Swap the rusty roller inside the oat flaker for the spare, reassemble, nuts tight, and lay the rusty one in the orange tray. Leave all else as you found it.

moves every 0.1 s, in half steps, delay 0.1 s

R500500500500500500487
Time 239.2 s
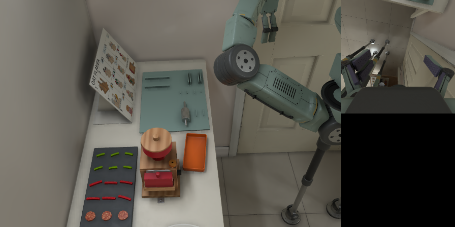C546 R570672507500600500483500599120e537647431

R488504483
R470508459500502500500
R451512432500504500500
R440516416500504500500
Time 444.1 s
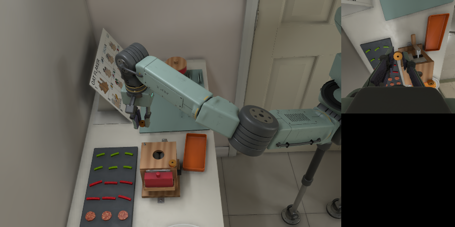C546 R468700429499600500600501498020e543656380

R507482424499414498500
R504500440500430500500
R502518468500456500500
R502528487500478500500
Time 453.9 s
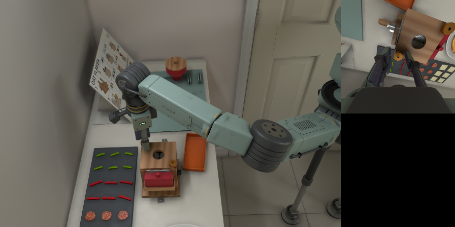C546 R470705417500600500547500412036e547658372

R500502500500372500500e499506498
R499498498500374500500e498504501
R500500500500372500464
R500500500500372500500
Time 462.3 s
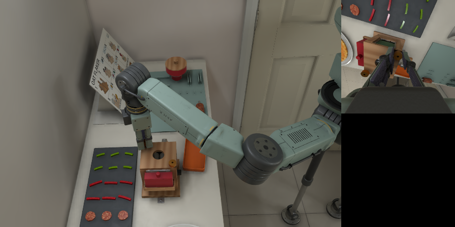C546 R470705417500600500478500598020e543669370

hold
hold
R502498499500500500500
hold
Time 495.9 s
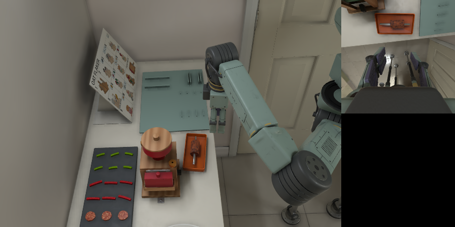C546 R527703433500600500511500599063e563663353

hold
hold
hold
hold
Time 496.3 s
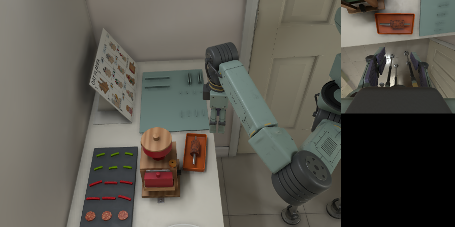C546 R527703433500600500511500599063e563663353

done
